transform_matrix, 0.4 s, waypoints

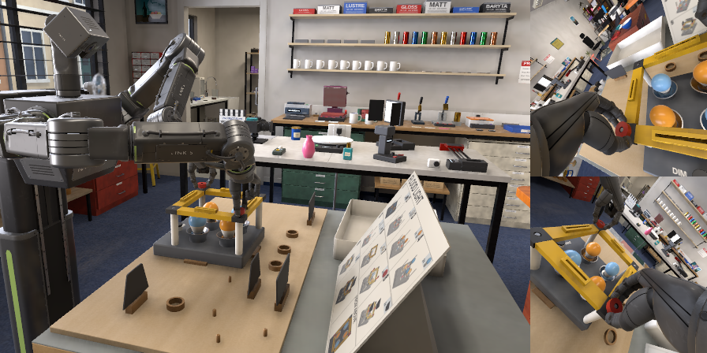R 592 -120 161, 0 0 -100, -9 100 0, 21, tips 12 22 105, 20 55 106, 6 56 106, -9 34 56, -18 32 50. L 426 52 161, 0 0 -100, -77 -64 0, 21, tips 13 -22 105, 21 -54 106, 5 -56 105, -8 -34 55, -18 -33 50. Base. Camera 859 -964 476, -23 94 -26, 97 25 3
right matrix: -0.996 -0.091 0.002 0.592 -0.091 0.996 0.003 -0.120 -0.003 0.002 -1.000 0.161; gripper: 0.021; thumb: 0.012 0.022 0.105; index: 0.020 0.055 0.106; middle: 0.006 0.056 0.106; ring: -0.009 0.034 0.056; little: -0.018 0.032 0.050
left matrix: 0.636 -0.772 0.000 0.426 -0.772 -0.636 0.004 0.052 -0.003 -0.002 -1.000 0.161; gripper: 0.021; thumb: 0.013 -0.022 0.105; index: 0.021 -0.054 0.106; middle: 0.005 -0.056 0.105; ring: -0.008 -0.034 0.055; little: -0.018 -0.033 0.050
base: 0.000 0.000 0.000

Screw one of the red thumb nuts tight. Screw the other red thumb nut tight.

right matrix: -0.832 0.555 0.000 0.592 0.555 0.832 -0.001 -0.121 0.000 -0.001 -1.000 0.160; gripper: 0.004; thumb: 0.014 0.035 0.101; index: 0.019 0.048 0.104; middle: 0.005 0.049 0.103; ring: -0.009 0.034 0.054; little: -0.017 0.033 0.048
left matrix: 0.036 -0.999 0.000 0.425 -0.999 -0.036 0.005 0.052 -0.005 0.000 -1.000 0.161; gripper: 0.004; thumb: 0.013 -0.035 0.101; index: 0.019 -0.046 0.103; middle: 0.005 -0.050 0.103; ring: -0.008 -0.034 0.053; little: -0.018 -0.033 0.048
